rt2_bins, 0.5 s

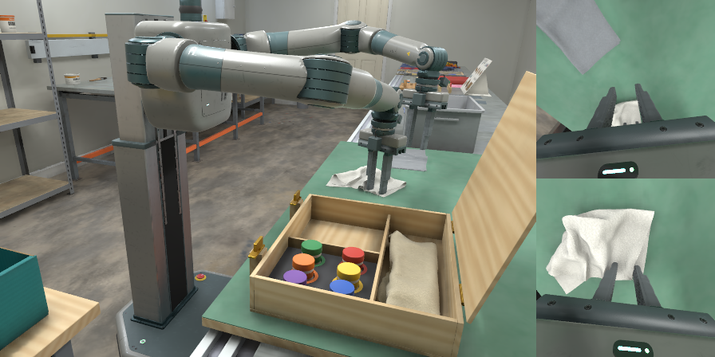R 610 62 14, 0 0 -100, 87 -50 0, 33. L 706 231 113, -4 -8 -100, 88 -47 0, 40. Base. Camera 680 -1085 447, -32 88 -35, 94 34 1

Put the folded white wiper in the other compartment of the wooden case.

0 126 129 128 128 129 128 217 128 128 128 128 128 128 176 128 128 128
